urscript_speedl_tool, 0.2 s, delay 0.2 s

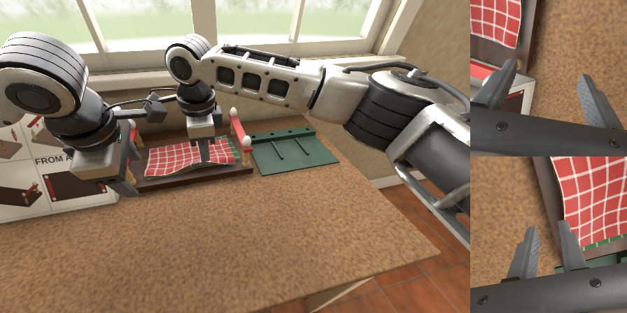R -74 289 338, -2 99 10, -22 -10 97, 23. L -200 264 243, -6 96 27, 20 28 -94, 69. Base. Head 2 42. Camera 407, 0 67 74, 100 0 0

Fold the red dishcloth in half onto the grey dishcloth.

speedl(in_tool([0.040, 0.077, 0.092, 0.19, -0.01, 0.00]), a=5) # right
rq_move(215) # right
speedl(in_tool([0.000, 0.000, 0.000, 0.00, 0.00, 0.00]), a=5) # left
rq_move(94) # left
set_base([0.000, 0.000, 0.00])
set_head([0.00, 0.00])
